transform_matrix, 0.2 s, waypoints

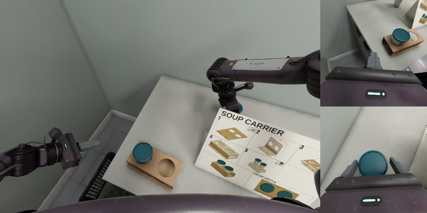R 536 -391 924, 3 -58 -81, -100 -6 0, 96. L 357 239 969, 45 -65 -62, -82 -57 0, 0. Base. Camera 129 -2 1509, 59 -3 -80, -4 -100 0
right matrix: 0.044 -0.998 0.034 0.536 -0.813 -0.055 -0.579 -0.391 0.580 -0.003 -0.814 0.924; gripper: 0.096
left matrix: 0.349 -0.825 0.445 0.357 -0.510 -0.566 -0.648 0.239 0.786 -0.001 -0.618 0.969; gripper: 0.000
base: 0.000 0.000 0.000

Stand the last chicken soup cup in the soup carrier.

right matrix: 0.043 -0.998 0.035 0.536 -0.814 -0.055 -0.579 -0.391 0.580 -0.003 -0.815 0.924; gripper: 0.092
left matrix: 0.349 -0.825 0.445 0.356 -0.510 -0.566 -0.648 0.238 0.787 -0.001 -0.618 0.969; gripper: 0.004
